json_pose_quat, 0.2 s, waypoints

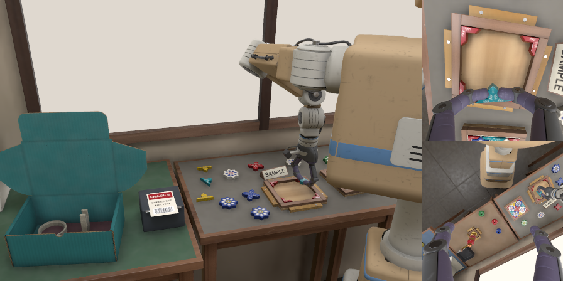R 343 -53 512, 0 0 -100, 0 100 0, 126, tips 0 -74 146, 0 74 147. L 285 301 39, 0 0 -100, 69 72 0, 12, tips 0 15 130, 0 -13 130. Base. Camera -889 173 732, 84 33 -43, 37 -93 1
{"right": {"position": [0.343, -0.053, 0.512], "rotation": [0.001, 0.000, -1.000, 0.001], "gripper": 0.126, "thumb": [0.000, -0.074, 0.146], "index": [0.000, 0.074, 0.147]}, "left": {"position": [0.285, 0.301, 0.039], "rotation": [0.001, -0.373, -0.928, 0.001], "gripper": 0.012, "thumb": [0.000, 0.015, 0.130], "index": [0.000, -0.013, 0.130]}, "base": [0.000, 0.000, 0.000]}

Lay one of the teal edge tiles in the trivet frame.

{"right": {"rotation": [0.000, 0.000, -1.000, 0.001]}, "left": {"position": [0.293, 0.290, 0.030], "rotation": [0.000, -0.447, -0.895, 0.000], "gripper": 0.000, "thumb": [0.000, 0.012, 0.127], "index": [0.000, -0.007, 0.127]}}
